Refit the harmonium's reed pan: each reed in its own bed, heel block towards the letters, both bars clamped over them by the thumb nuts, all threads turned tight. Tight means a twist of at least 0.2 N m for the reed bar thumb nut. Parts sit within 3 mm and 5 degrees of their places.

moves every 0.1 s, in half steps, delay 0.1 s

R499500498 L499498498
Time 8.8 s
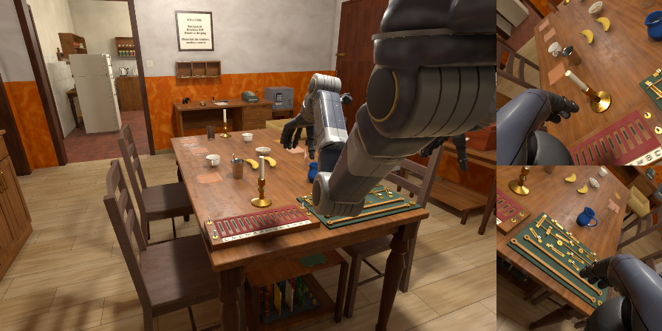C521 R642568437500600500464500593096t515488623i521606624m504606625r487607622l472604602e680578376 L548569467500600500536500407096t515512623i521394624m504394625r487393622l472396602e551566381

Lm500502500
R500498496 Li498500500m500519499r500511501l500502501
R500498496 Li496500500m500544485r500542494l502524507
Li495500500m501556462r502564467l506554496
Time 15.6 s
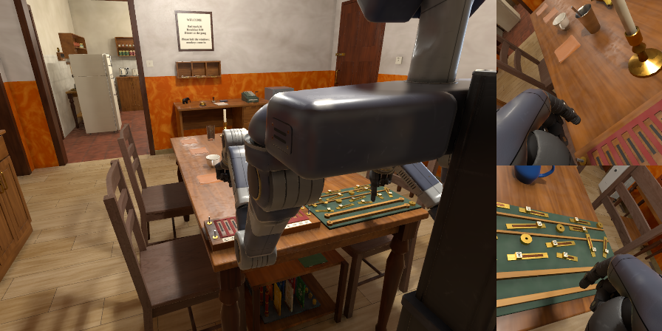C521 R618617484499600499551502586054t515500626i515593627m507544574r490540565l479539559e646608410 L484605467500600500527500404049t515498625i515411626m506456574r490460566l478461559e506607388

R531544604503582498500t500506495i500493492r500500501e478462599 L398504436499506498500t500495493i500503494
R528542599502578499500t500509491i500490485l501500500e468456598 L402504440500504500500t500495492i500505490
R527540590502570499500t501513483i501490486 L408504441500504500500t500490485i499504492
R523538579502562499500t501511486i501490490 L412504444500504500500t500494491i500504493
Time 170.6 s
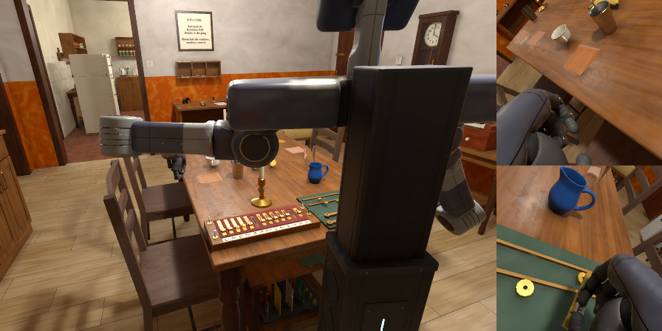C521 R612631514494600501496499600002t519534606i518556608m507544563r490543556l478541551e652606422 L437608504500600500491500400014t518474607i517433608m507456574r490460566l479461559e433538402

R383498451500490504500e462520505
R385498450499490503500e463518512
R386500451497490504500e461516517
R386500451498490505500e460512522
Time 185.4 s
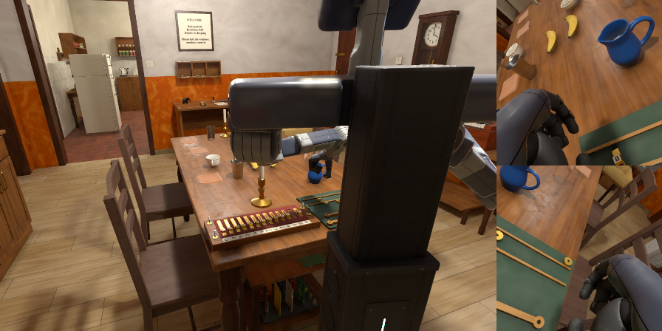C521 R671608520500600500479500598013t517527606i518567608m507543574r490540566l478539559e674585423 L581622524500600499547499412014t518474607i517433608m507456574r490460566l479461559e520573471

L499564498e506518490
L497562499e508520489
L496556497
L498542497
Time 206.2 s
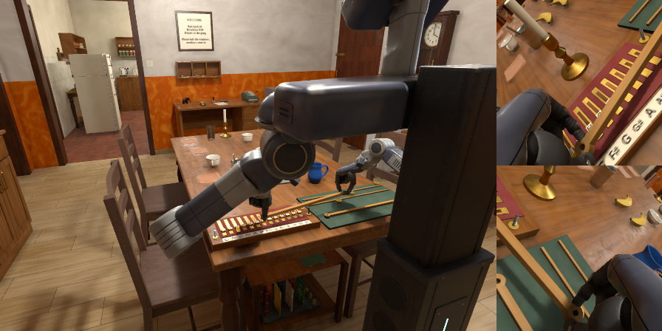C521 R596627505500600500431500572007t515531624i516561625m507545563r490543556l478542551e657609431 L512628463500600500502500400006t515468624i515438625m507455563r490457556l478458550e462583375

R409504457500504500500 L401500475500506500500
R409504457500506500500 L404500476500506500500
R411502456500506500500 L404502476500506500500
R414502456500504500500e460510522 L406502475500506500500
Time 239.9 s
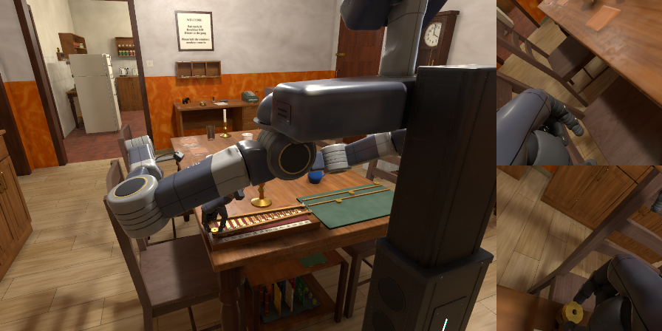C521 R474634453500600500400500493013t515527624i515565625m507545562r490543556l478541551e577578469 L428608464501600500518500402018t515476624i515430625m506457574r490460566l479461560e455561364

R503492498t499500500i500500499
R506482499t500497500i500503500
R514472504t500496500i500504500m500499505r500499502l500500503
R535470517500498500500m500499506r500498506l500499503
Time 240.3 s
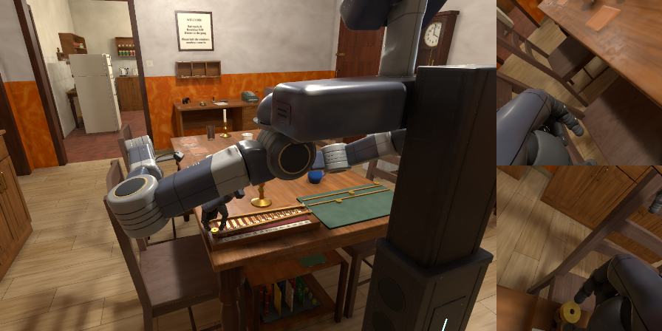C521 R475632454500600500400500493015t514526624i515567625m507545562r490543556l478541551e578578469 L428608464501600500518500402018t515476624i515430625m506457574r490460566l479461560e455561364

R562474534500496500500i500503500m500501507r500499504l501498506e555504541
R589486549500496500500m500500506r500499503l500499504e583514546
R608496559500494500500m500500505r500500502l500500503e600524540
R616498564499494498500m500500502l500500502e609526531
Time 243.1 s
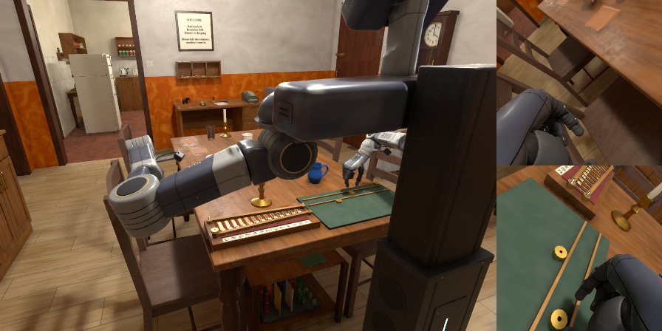C521 R622636540500600500405500468021t514522624i515572625m507544574r490540566l479539560e659575479 L428608464501600500518500402018t515476624i515430625m506457574r490460566l479461560e455561364

hold
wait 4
R499498498
hold
R499500498
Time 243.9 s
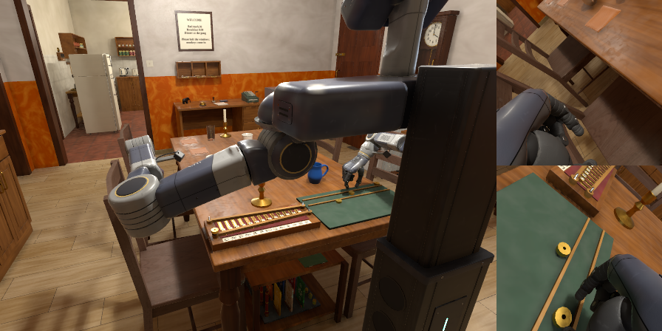C521 R622637540501600500405501468021t514522624i515572625m507544574r490540566l479539560e659575479 L428608464501600500518500402018t515476624i515430625m506457574r490460566l479461560e455561364

hold
hold
R501510497501516502500t501502500i500499500
R502522499501530502500t501506499i500495499m500500499r500501498l500501498
R503526498498524501500t501501500i500499500m500500501r499500500l500501500
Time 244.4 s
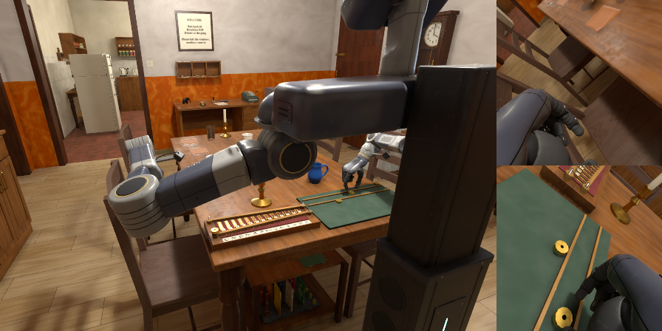C521 R622639540500600500403500476020t515523624i515571625m507544574r490540566l479539560e659576477 L428608464501600500518500402018t515476624i515430625m506457574r490460566l479461560e455561364

R503522498500512500500t500505499i500495499m500500499r500500499l500500499
R502516499t500499501i500501501m500500501r500500501l500500501
R501512497500502500500t500504500i500496500m500500499r500500499l500500499
Rt500502501i500498501m500500501r500500501l500500501
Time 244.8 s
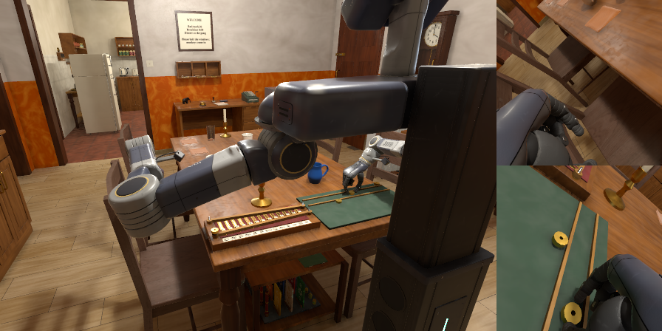C521 R622644540500600500401500485015t515526624i515569625m507544573r490540565l479539559e660580474 L428608464501600500518500402018t515476624i515430625m506457574r490460566l479461560e455561364

Rt500503500i500497500
Rt500503500i500497500
Rt500498500i500496500
Rt500501500i500499500
Rt500506499i500495499m500500499r500500499l500500499
Rt501513497i501491497m500500497r500500497l501500497
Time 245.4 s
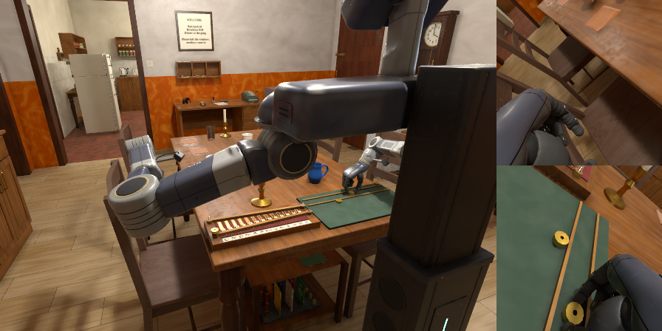C521 R622644540500600500401500485012t515528624i515565625m507544574r490540566l478539560e660580474 L428608464501600500518500402018t515476624i515430625m506457574r490460566l479461560e455561364

Rt501515496i502488496
R502494499i502488496m500500497r500500497
R500488500t501514496i502487496m500500497r500500497l501500497
R499472498m500500497
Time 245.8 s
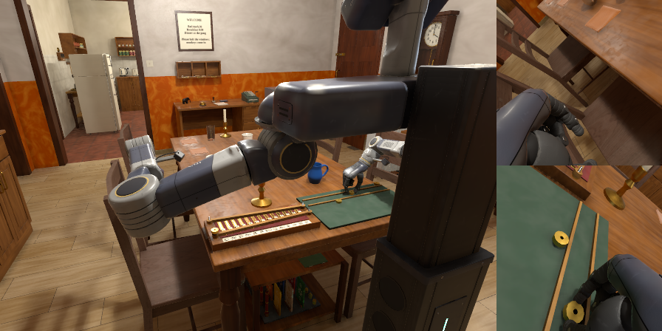C521 R622643540500600500401500485010t515530624i515565625m507544570r490540562l479539557e660580474 L428608464501600500518500402018t515476624i515430625m506457574r490460566l479461560e455561364

R500458496m500500497r500500497
R496444493m500500497r500500497l500500498
R489436488500502500500e524482494
R467446470500506500500m500500497r500501497l500500498
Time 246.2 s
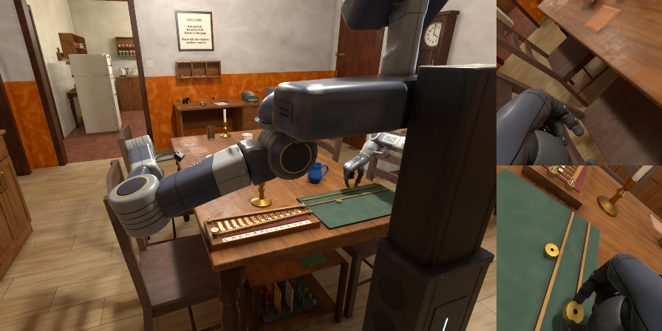C521 R621632539500600500401500486010t515530624i515565625m507544567r491540559l479539554e665577473 L428608464501600500518500402018t515476624i515430625m506457574r490460566l479461560e455561364

R445466451500510500500
R424484433500512500500
R410494420498516501500m500501498r499501499l500501499e509538458
R405498416499516503500e504536461
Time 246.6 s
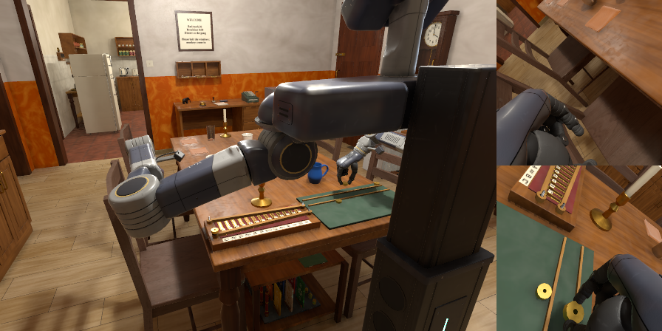C521 R605627525501600500400501495010t515530624i515565625m507544564r490541557l479539552e668584464 L428608464501600500518500402018t515476624i515430625m506457574r490460566l479461560e455561364

R405498416501516502500e496534468
R402498415500516500500r500502499l500501499e486534476
R402498415498516501500e480530484
R403500417499516503500e475528491
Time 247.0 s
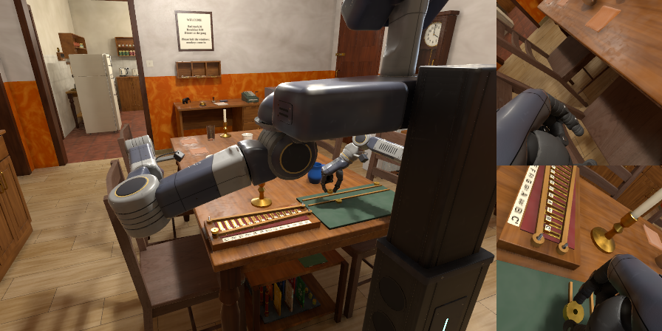C521 R583627506501600500400501508010t515530624i515565625m507545563r490543556l478541551e666591459 L428608464501600500518500402018t515476624i515430625m506457574r490460566l479461560e455561364

R407500419501516502500
R422504429500514500500
R438508443500512500500
R463510466
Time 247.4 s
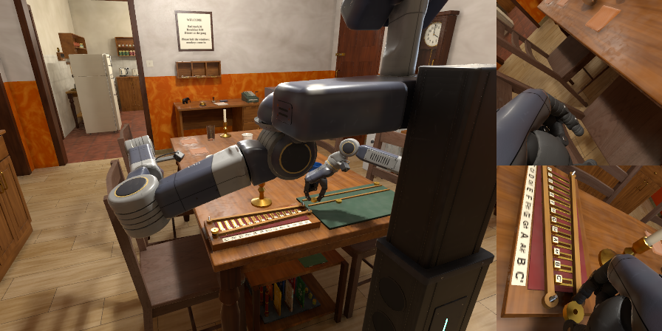C521 R565628491501600500402501518010t515530624i515565625m507545563r490543556l478541551e659597458 L428608464501600500518500402018t515476624i515430625m506457574r490460566l479461560e455561364

R484510484499502503500
hold
hold
hold
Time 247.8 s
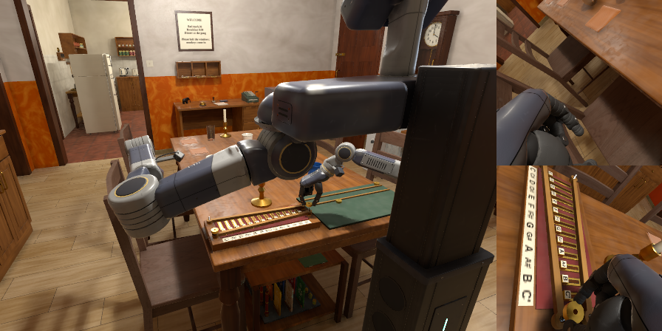C521 R562630489500600500402500519010t515530624i515565625m507545563r490543556l478541551e657599457 L428608464501600500518500402018t515476624i515430625m506457574r490460566l479461560e455561364

R502500499
hold
R503502501
R503506501
R503508501
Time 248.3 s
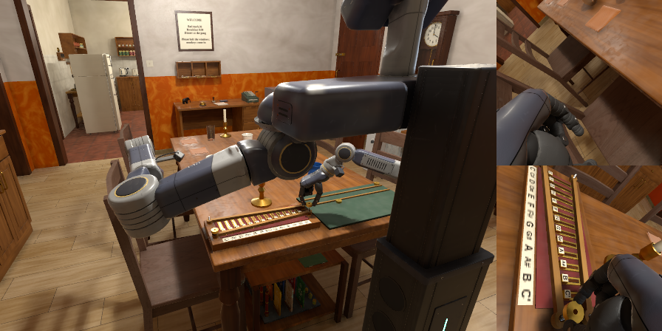C521 R562631489500600500402500519010t515530624i515565625m507545563r490543556l478541551e657599457 L428608464501600500518500402018t515476624i515430625m506457574r490460566l479461560e455561364

R503510501
R502510499
R502510499
R502510499
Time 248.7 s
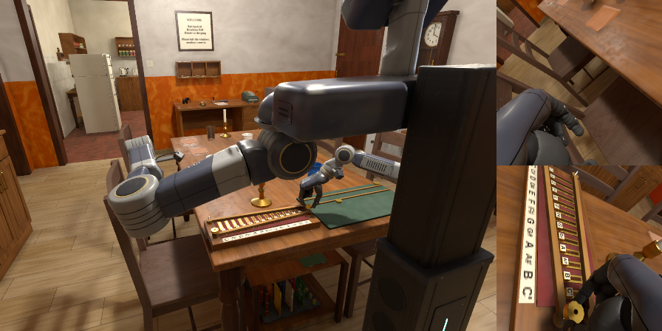C521 R562633490499600500402499519010t515530624i515564625m507545563r490543556l478541551e657599456 L428608464501600500518500402018t515476624i515430625m506457574r490460566l479461560e455561364

R502512499
R500508500
R500506500
hold
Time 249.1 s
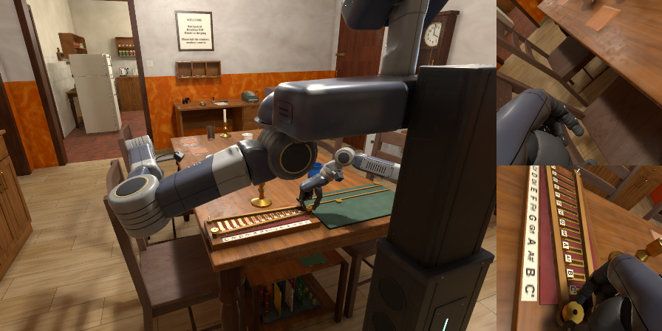C521 R562635489499600500402499519011t515529624i515563625m507545563r490543556l478541551e657600455 L428608464501600500518500402018t515476624i515430625m506457574r490460566l479461560e455561364

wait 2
Rt501508499i501494499
R502500499t500501500i500500501
Rt500499500i500502500
R502500499t500498500i500503500
R502498499t500497499i500504499
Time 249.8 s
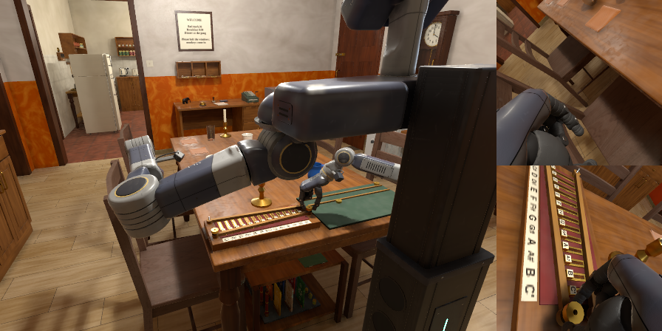C521 R562635490500600500402500519014t515526625i516565625m507545563r490543556l478541551e657600455 L428608464501600500518500402018t515476624i515430625m506457574r490460566l479461560e455561364

R502494499t500501500i500499500
R503482501t500497500i500501500
R509472504500498500500t500496500i500503500m500499505r500498503l501498502
R526470518500492500500i500505500m500499506r500498507l500498505e517474523
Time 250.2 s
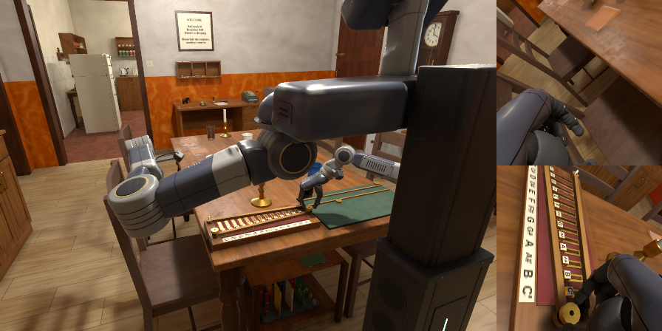C521 R563631490500600500402500519017t515524624i516567625m507545564r490542556l478541551e658599457 L428608464501600500518500402018t515476624i515430625m506457574r490460566l479461560e455561364

R549472535500482500500m499500506r500500505l500499504
R575482557500472500500m499500506r500500503l500500503
R593492572500466500500m499500505r500500502l501500502
R600498577500464500500m500500502
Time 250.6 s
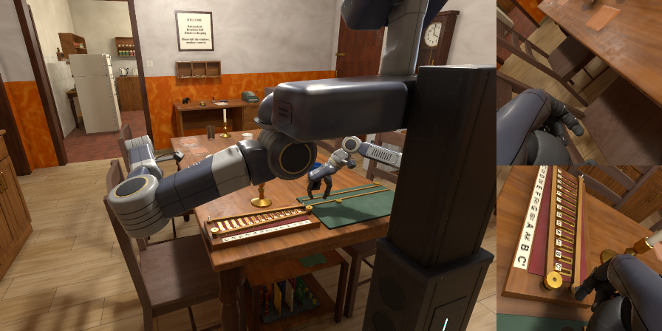C521 R578627502500600500400500499021t515522624i516571625m506544572r490541562l478539556e665591461 L428608464501600500518500402018t515476624i515430625m506457574r490460566l479461560e455561364

R602500576500462500500m500500502r500500502l500500502
R594506569500464500500r500500502l500500502
R580514561500470500500
R555530541502478499500m500500501r500500502l500500502e493480524
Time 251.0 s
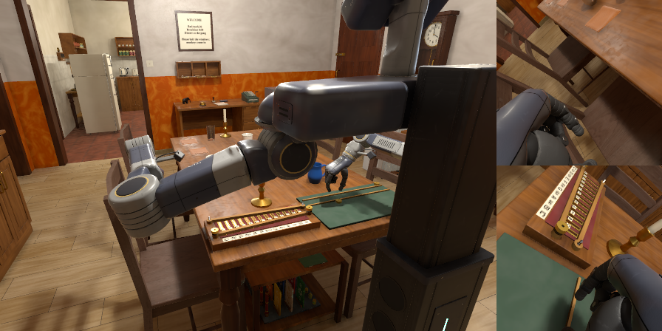C521 R598629518499600499404499473021t515522624i516571625m506544574r490541565l479539558e666584466 L428608464501600500518500402018t515476624i515430625m506457574r490460566l479461560e455561364

R531542522502488499500r500499501
R514538508r500499501
R504528500
R501514497
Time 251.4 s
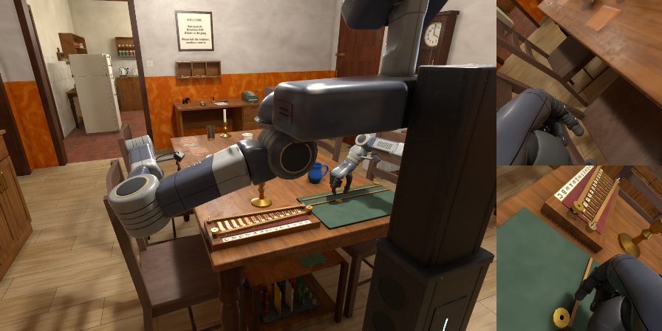C521 R602637521500600500405500468021t515521624i516571625m506543574r490540566l478539560e665584467 L428608464501600500518500402018t515476624i515430625m506457574r490460566l479461560e455561364

hold
hold
R500512500i500502500
R498524501500502500500t500504500i500497500m500500499l501500499
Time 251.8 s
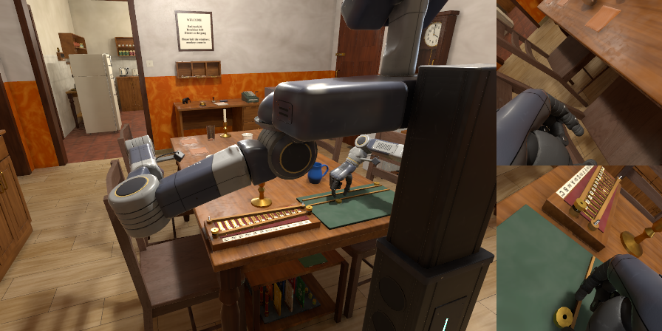C521 R602639521500600500405500468021t515521624i516572625m506543574r490540566l478539560e664585467 L428608464501600500518500402018t515476624i515430625m506457574r490460566l479461560e455561364

R499526498t500501500i500499500m500500501l501500500
R501522497t500503500i500497500m500500499
R502516499t499500500i499500500m500500501
R500510500t500504500i500497500m500500499
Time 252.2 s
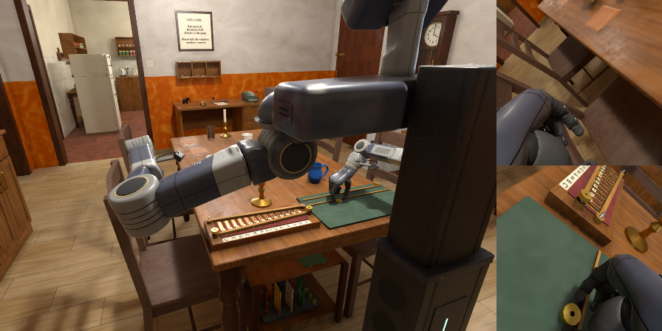C521 R602643521500600500405500469018t515524624i516570625m506543574r490540566l479539559e663587467 L428608464501600500518500402018t515476624i515430625m506457574r490460566l479461560e455561364

R499506498t500502500i500499500m500500501
Rt500504500i500497500
Rt500504500i500497500
hold
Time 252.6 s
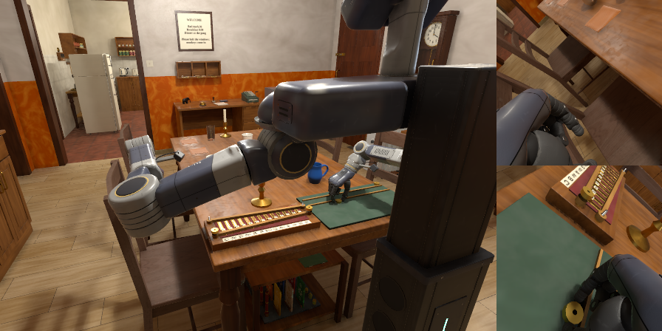C521 R602645521500600500405500469013t515527624i516568625m506543574r490540566l479539559e662587467 L428608464501600500518500402018t515476624i515430625m506457574r490460566l479461560e455561364

Rt500503500i500497500
Rt500499500i500496500
Rt500504499i500497499m500500499
Rt501509498i501492498m500500497r500500497l500500498
Rt501515496i501488496
R502498499m500500497r500500497l501500497
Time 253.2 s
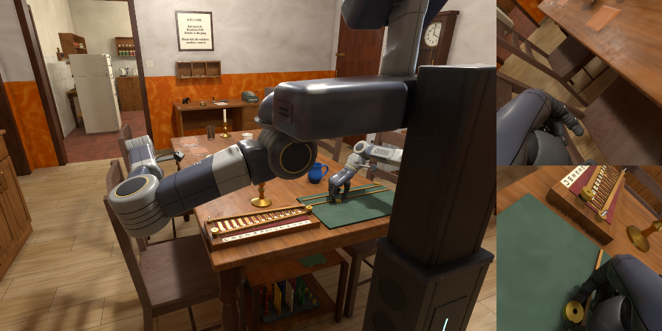C521 R602645521500600500405500469010t515530624i516566625m506543573r490540565l479539559e662587467 L428608464501600500518500402018t515476624i515430625m506457574r490460566l479461560e455561364

R502494499i502487496m500500497r500500497l501500497
R502486499m500500497r500500497
R502472499m500500497r500500497l500500498e510486506
R499456498m500500497r500500497l500500498
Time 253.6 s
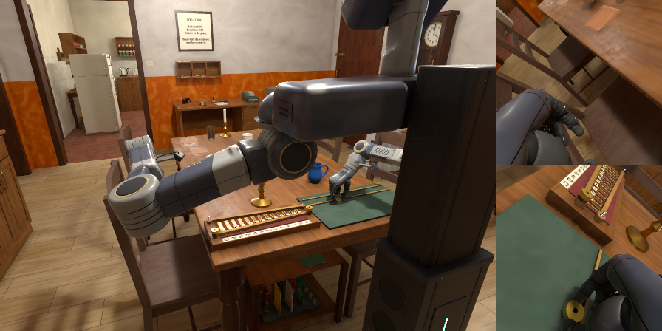C521 R602643521500600500405500469009t515530624i516565625m506543569r491540561l479539555e664586467 L428608464501600500518500402018t515476624i515430625m506457574r490460566l479461560e455561364

R493442495500502500500
R481436490500504500500i501488497m500500497r500501497l500501498
R454448482500508500500
R423468472500512500500m500500497l500501498e486498512
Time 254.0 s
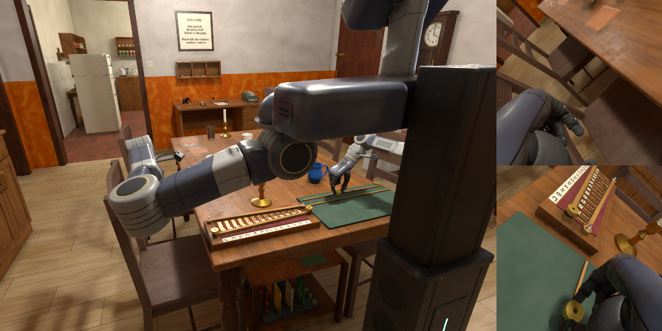C521 R599632520500600500404500471009t515530624i516565625m506544566r491540558l479539553e665583468 L428608464501600500518500402018t515476624i515430625m506457574r490460566l479461560e455561364

R395486464500516500500e475506516
R381496459500520500500m500501498r499501499l500501499e462512519
R377498456500522500500e454514524
R377498456501522502500e447510527
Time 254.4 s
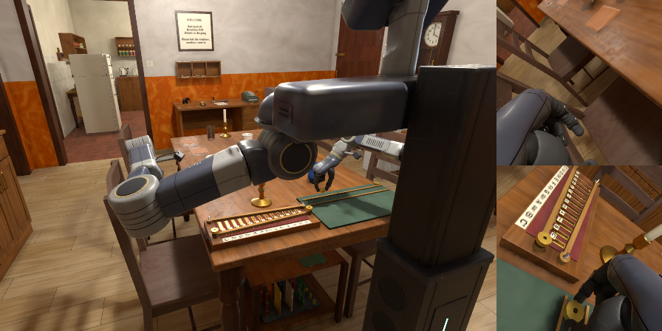C521 R574627512501600500401501484009t515531624i515566625m506544563r490541557l479541551e657585473 L428608464501600500518500402018t515476624i515430625m506457574r490460566l479461560e455561364

R375498457501520502500m500501500r500502499l500501500e437506531
R374498455501520502500e426502532
R376500454501520502500e419500531
R377500456501520502500e409498530
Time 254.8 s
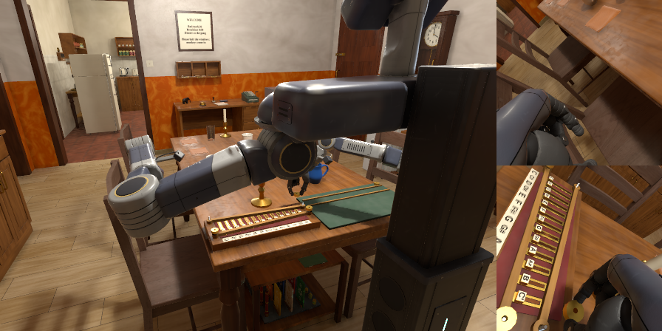C521 R546627502501600500400501500010t515531624i515566625m506545563r490543556l478542551e641585480 L428608464501600500518500402018t515476624i515430625m506457574r490460566l479461560e455561364

R376500459501522502500e400494526
R376498459501522502500e391490517
R378498458503522501500e386486509
R376498459503522501500e380482498
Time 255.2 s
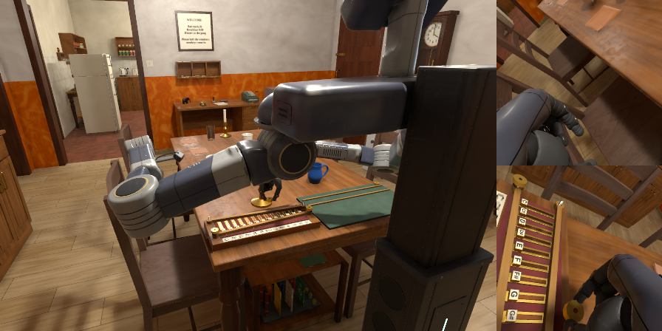C521 R518627493501600499401501516010t515531624i515566625m506545563r490543556l478542551e617583484 L428608464501600500518500402018t515476624i515430625m506457574r490460566l479461560e455561364

R376500459501520502500e377478488
R376498459501520502500e374474474
R376498459503522501500e370468460
R381498459503522501500e373464445
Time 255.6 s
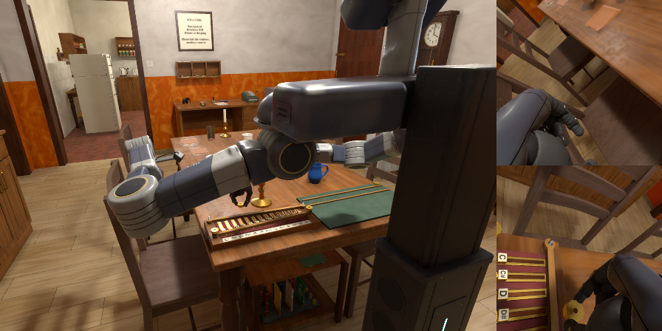C521 R489627483501600499405501531010t515531624i515566625m506545563r490543556l478542551e589577479 L428608464501600500518500402018t515476624i515430625m506457574r490460566l479461560e455561364

R395502464501518502500e389466436
R418508472501514502500
R453510485501510502500
R481510495
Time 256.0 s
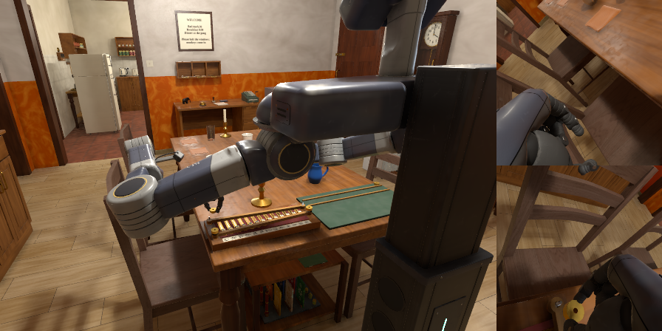C521 R468629476501600499409501542010t515531624i515566625m506545563r490543556l478542551e570571466 L428608464501600500518500402018t515476624i515430625m506457574r490460566l479461560e455561364

hold
hold
hold
hold
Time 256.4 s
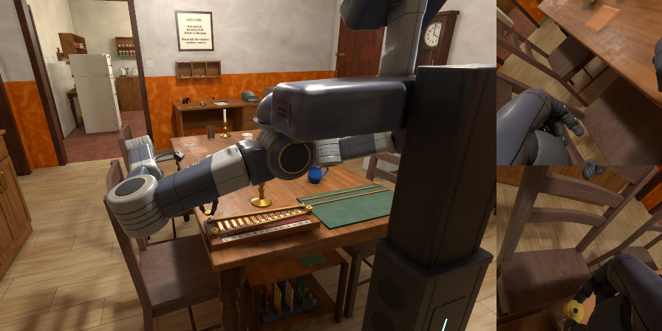C521 R466630476500600499410500544010t515531624i515566625m506545563r490543556l478542551e569571465 L428608464501600500518500402018t515476624i515430625m506457574r490460566l479461560e455561364

hold
hold
hold
R504498500
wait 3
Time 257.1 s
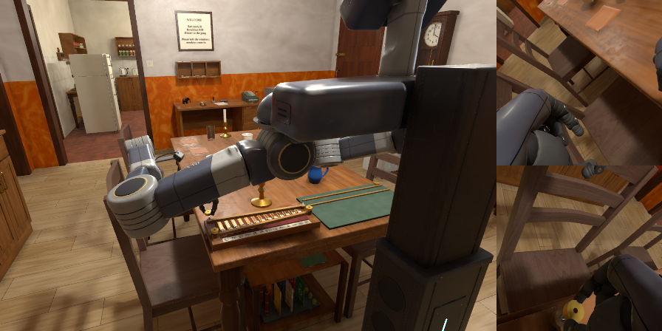C521 R466630476500600500410500544010t515531624i515566625m506545563r490543556l478542551e569571465 L428608464501600500518500402018t515476624i515430625m506457574r490460566l479461560e455561364

R503502498
R506504499
R506506499
R504508500
R503510498
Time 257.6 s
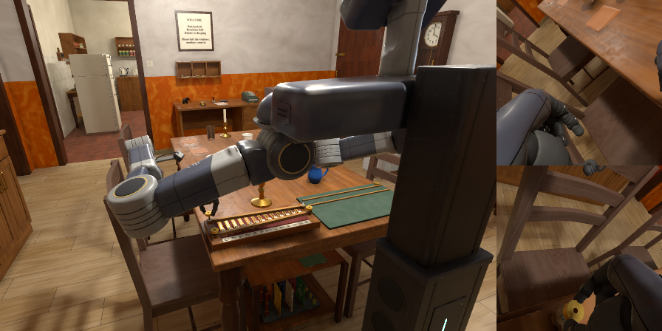C521 R467632476500600500410500544010t515531624i515566625m506545563r490543556l478542551e569572465 L428608464501600500518500402018t515476624i515430625m506457574r490460566l479461560e455561364

R503508498
R503510498
R503512498
R502512499
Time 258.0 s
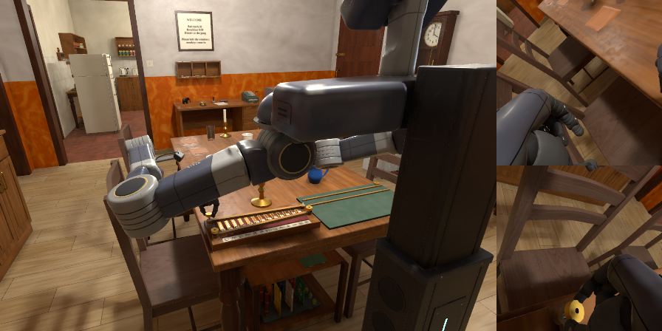C521 R467633476500600500410500544010t514530624i515565625m506545563r490543556l478542551e569572464 L428608464501600500518500402018t515476624i515430625m506457574r490460566l479461560e455561364

R503506501
R503502501
hold
hold
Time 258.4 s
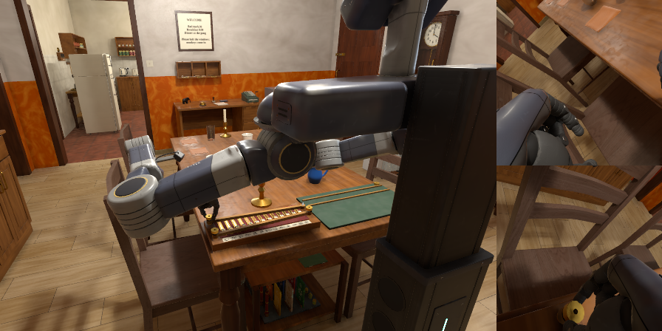C521 R467635476500600500410500543011t515529624i515564625m506545563r490543556l478542551e569573464 L428608464501600500518500402018t515476624i515430625m506457574r490460566l479461560e455561364

Rt500511498i501492498
R503500501t500504499i500497499
Rt500499500i500501500
R504498500t500498500i500502500
R504496500t500497500i500504500
R504494500t500501500i500501500
R505482502t500497500i500503500
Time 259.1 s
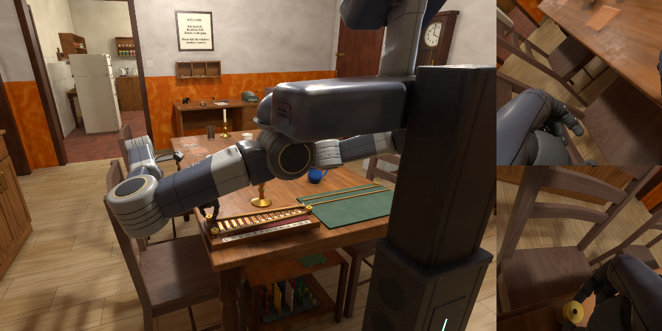C521 R467634476500600500410501544015t515526624i515567625m506545563r490543556l478542551e569573464 L428608464501600500518500402018t515476624i515430625m506457574r490460566l479461560e455561364

R511470503500502500500t500496500i500503501m500499505r500498504l501498502
R535466513500504500500i500504501m500499506l500499503
R562470525502506499500m500500506r500498507l501498505e556508551
R590482539500510500500m500500506r500500504l500499503e581518560
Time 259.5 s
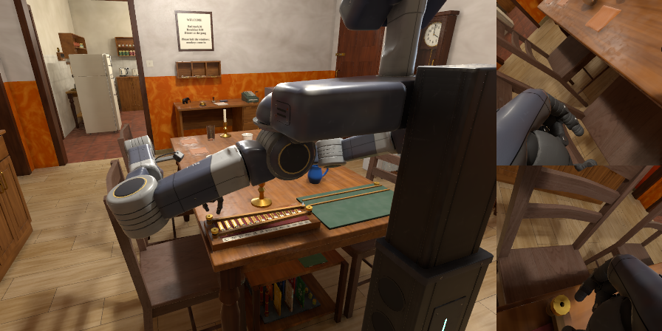C521 R474628479500600500411500546020t514522624i515571626m506544568r490541560l478540554e577573472 L428608464501600500518500402018t515476624i515430625m506457574r490460566l479461560e455561364

R611494548500512500500m500499505r500500503l501498503e600528556
R622500551500514500500r500500502l500499503e608532545
R622500551499514498500m500500502r500500502e607532532
R622500551499514498500r500500502e607528520
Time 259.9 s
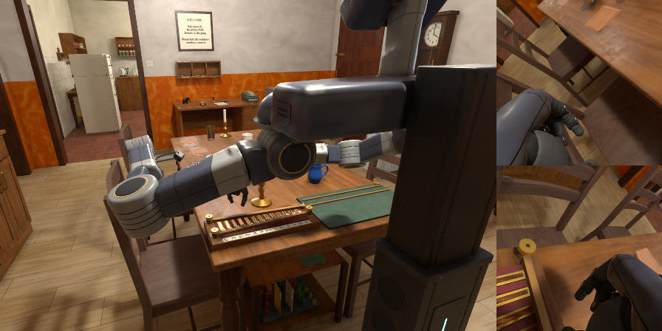C521 R499627491499600501417499555020t514522624i515571626m507543573r490541564l479539558e601580482 L428608464501600500518500402018t515476624i515430625m506457574r490460566l479461560e455561364

R622500551499514498500r500500502l500500501e606526510
R622500551499514498500e606522501
R623502553499514498500r500499501e604520493
R623500553499514498500e601516485
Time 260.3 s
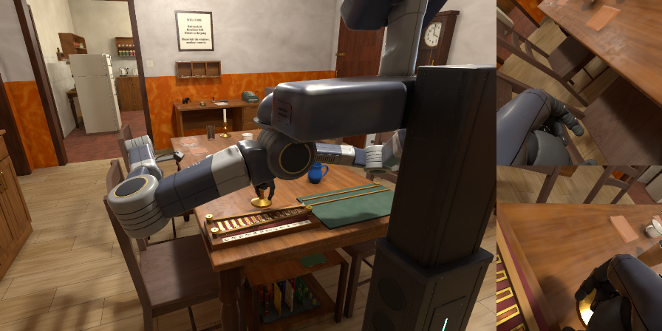C521 R526627503499600501423499564021t514522624i515571626m507544574r490541566l478539559e625586482 L428608464501600500518500402018t515476624i515430625m506457574r490460566l479461560e455561364

R620500552499512498500e597512476
R621500554499512498500e593508469
R623502553499514498500e588506465
R620500552499514498500e581502464
